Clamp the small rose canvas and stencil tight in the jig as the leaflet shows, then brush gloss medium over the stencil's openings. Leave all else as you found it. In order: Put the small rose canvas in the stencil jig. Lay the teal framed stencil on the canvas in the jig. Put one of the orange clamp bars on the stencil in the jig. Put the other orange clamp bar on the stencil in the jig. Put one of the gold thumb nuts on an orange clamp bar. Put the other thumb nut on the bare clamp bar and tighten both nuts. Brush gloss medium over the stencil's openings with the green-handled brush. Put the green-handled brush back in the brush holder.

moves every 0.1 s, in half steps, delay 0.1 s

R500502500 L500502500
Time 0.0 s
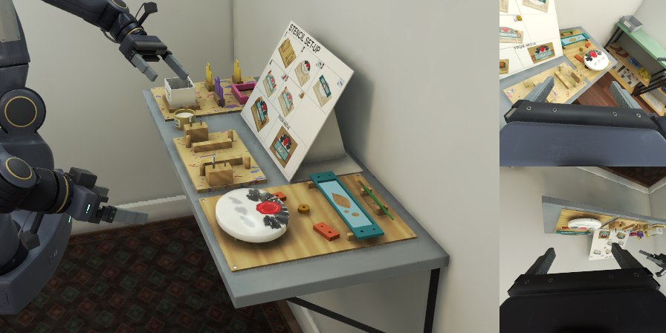C527 R445659525563551558432500573110e353581518 L453650657564549441449470419110e355582661

B499497506
B496489521
B493480539
B491475550
B490474551
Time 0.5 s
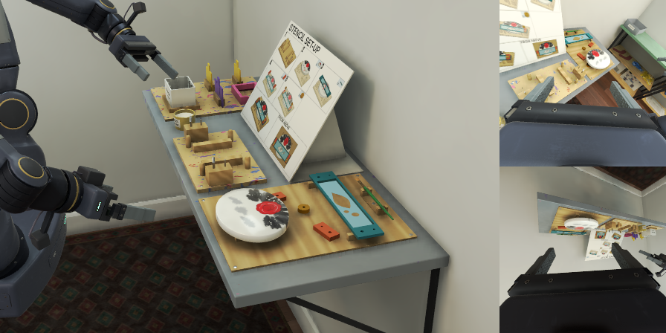C527 R448659528557551564425500566110e358581511 L443650659570549448457470415110e345582654

B492478543
B495487526
hold
hold
hold
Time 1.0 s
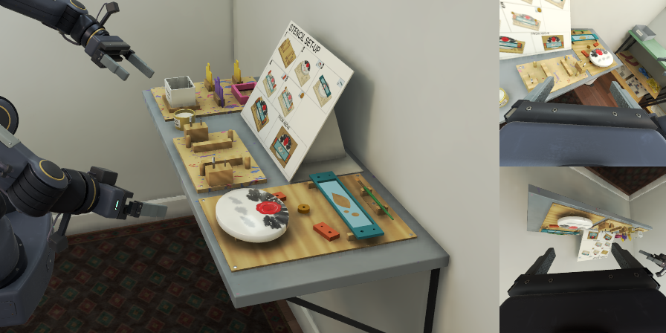C527 R450659530551551569420500559110e362581506 L434650661574549454465470411110e337582647

hold
hold
hold
Re491504492
Re486506483
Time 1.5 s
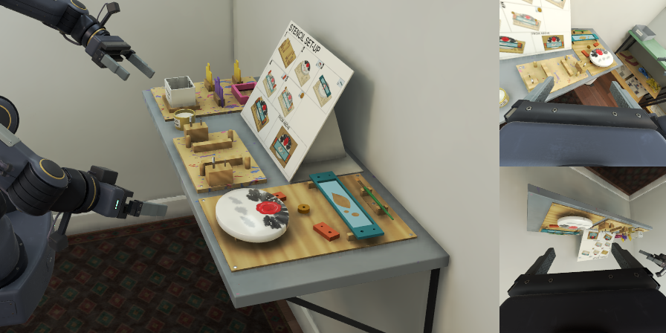C527 R450659530551551569420500560110e361581505 L434650661574549454465470411110e337582647

Re486506483
Re487506485
Re486508483
Re485508481
R505510504493502500460 L495504512500496500500
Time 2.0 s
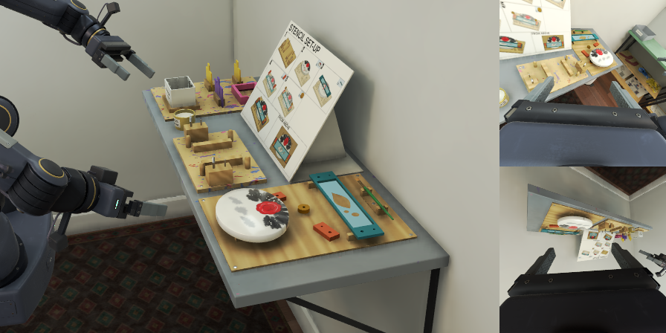C527 R450659530551551569420500560110e359583500 L434650660574549454464470411110e337582647

R514524513480508498460 L489510536501490502500
R527540526465514495460 L478516566502482503500
R537552536453518490460 L463522593505476504500
R537550536453518486460 L457524594505474504500
R529534527467514482460 L465518568502480503500
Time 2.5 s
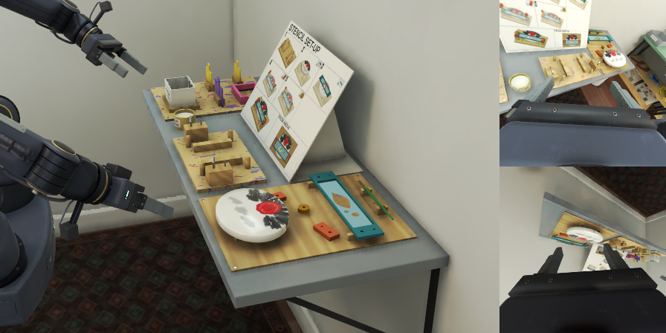C527 R458669537562566543428525565068e361583498 L427654678579552468481472406110e339582647

R524522521477510483460 L472512548502484503500
R519518517481508488500 L474510540502488503500
R519520517481506488500 L473512541504488502500
R528518521477508481500 L467514547504486502500
R548508535471510466500 L448516566503480505500
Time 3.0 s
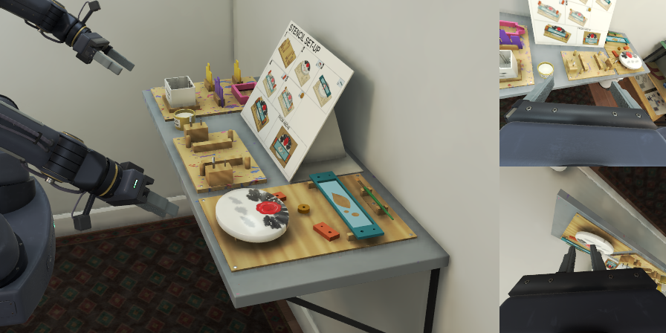C527 R464673542574563525438548562028e374583496 L419657691581554480494473404110e340582647

R558506550464508454500e632490579 L437518575503476505500
R548512560461504451500e643500614 L446516559505480504500
R531520563457498453500e638518637 L464512537504488502500
R514534557454490455500e628538655 L480506518501494502500
R499544551452484456500
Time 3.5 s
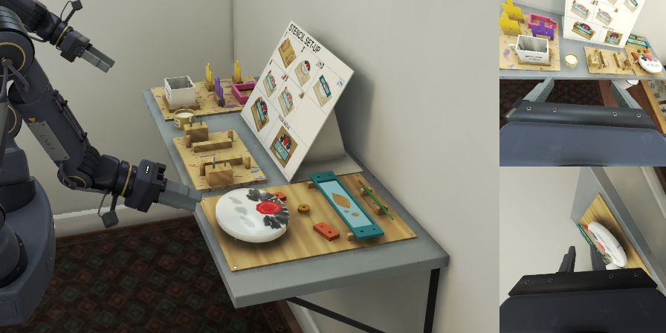C527 R475677558594532508467587537028e410586527 L408660704582557493509476403110e342582647

R484554544453476458500
R480564541457472460500
R485570543468470463500 L498500497
R493570543479472468500
R501558530492482482500e535596565
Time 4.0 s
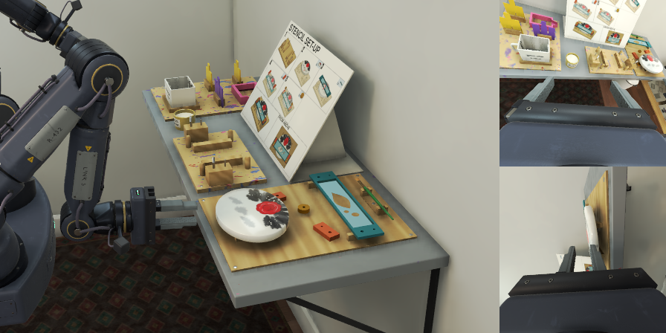C527 R472694571597503526497600501028e435618564 L408660704581558493509476403110e341582647

R505538513498494492500
R504518502501498497500
R501506497
hold
hold
